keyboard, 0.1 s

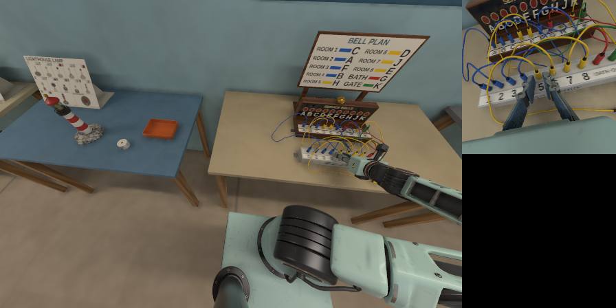R 526 616 392, 9 66 74, 99 0 -12, 22. Base. Camera 686, 0 84 55, 100 0 0

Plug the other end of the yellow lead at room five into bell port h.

> r11 s12
